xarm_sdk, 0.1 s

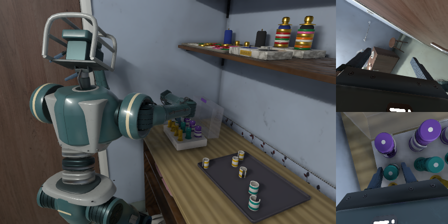R 621 -222 82, 26 -34 -90, -80 -60 0, 50. L 243 329 451, -49 75 -44, 45 -22 -87, 110. Base. Camera -659 -573 667, 88 30 -36, 32 -95 1
right.set_servo_cartesian([621.0, -222.3, 82.2, -180.0, -25.5, -52.9])
right.set_gripper_position(386)
left.set_servo_cartesian([243.1, 329.4, 451.3, -117.0, -13.6, 39.7])
left.set_gripper_position(850)
base.move(0.0, 0.0, 0.0)

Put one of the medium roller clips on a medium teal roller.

right.set_servo_cartesian([620.7, -222.0, 82.3, -179.8, -25.5, -52.9])
right.set_gripper_position(405)
left.set_servo_cartesian([243.2, 329.6, 451.4, -117.0, -13.6, 39.7])
